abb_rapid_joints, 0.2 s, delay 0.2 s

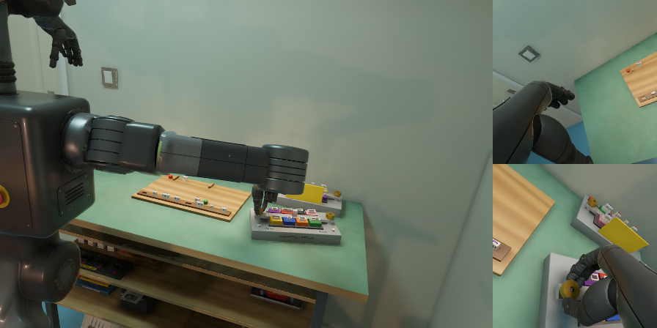R joints 64 85 -82 102 55 -43 49, 445 -493 77, 0 0 -100, 97 -25 0, 22, tips 15 29 124, 24 67 125, 6 65 125, -10 42 56, -22 42 51. L joints 117 34 -60 106 88 -115 70, 386 123 500, 0 0 -100, -100 0 0, 96, tips 15 12 123, 21 -106 124, 4 -106 125, -13 -107 122, -28 -104 102. Torso joints 313. Base. Camera -558 -544 598, 93 10 -34, 14 -99 9
T_ROB_R: MoveAbsJ [63.6,84.9,-81.7,101.8,54.8,-42.8,48.6], vmax, fine, tool0;
T_ROB_R: g_MoveTo 21.5;
T_ROB_R: Set_thumb [14.7,29.3,123.8];
T_ROB_R: Set_index [23.7,66.8,125.3];
T_ROB_R: Set_middle [6.2,64.8,125.0];
T_ROB_R: Set_ring [-9.7,41.6,56.3];
T_ROB_R: Set_little [-21.8,41.8,51.2];
T_ROB_L: MoveAbsJ [117.4,33.8,-60.1,106.5,87.6,-115.2,69.7], vmax, fine, tool0;
T_ROB_L: g_MoveTo 96.0;
T_ROB_L: Set_thumb [15.1,12.0,123.1];
T_ROB_L: Set_index [21.1,-105.7,124.2];
T_ROB_L: Set_middle [4.0,-106.2,125.3];
T_ROB_L: Set_ring [-12.5,-106.9,121.5];
T_ROB_L: Set_little [-28.1,-104.4,102.2];
Set_torso [312.9];
Set_base [0.0,0.0,0.0];

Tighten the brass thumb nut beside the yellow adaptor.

T_ROB_R: MoveAbsJ [70.9,74.1,-87.2,102.8,42.3,-78.5,100.3], vmax, fine, tool0;
T_ROB_R: g_MoveTo 6.5;
T_ROB_R: Set_thumb [17.2,33.8,123.0];
T_ROB_R: Set_index [22.9,62.7,124.4];
T_ROB_R: Set_middle [6.3,62.3,124.0];
T_ROB_R: Set_ring [-10.2,42.8,55.7];
T_ROB_R: Set_little [-21.3,41.3,51.6];
T_ROB_L: MoveAbsJ [117.5,33.8,-60.1,106.4,87.6,-115.1,69.7], vmax, fine, tool0;
Set_base [0.0,0.1,0.0];
